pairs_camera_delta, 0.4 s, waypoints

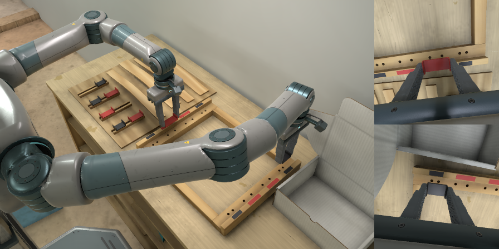R 323 102 1165, 4 70 72, -76 49 -43, 44. L -67 -23 1314, 5 69 72, -76 50 -43, 59. Base. Camera 1033, -5 -70 -72

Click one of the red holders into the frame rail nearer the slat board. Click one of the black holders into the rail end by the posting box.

R: position x=+3 y=+25 z=+30 rotation rx=+0.1 ry=+0.4 rz=-0.4 grip=-10 | L: position x=+3 y=+26 z=+30 rotation rx=-0.2 ry=+0.1 rz=-0.1 grip=-10 | base forward=+0 left=+0 turn_left=+0.0
